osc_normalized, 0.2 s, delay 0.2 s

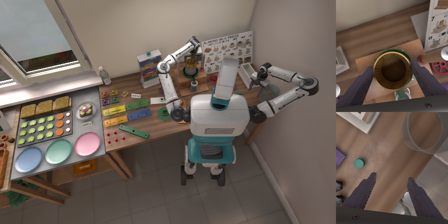R 383 -350 129, 0 0 -100, -75 -66 0, 70. L 621 138 243, 35 4 -94, 12 -99 0, 83. Base. Camera -613 224 1391, 54 6 -84, 3 -100 -5

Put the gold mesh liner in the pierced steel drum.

[0.000, 0.000, 0.000, 0.000, 0.000, 0.000, -0.09, -0.002, 0.002, -0.049, 0.000, 0.000, 0.000, -0.22, 0.000, 0.000, 0.000]
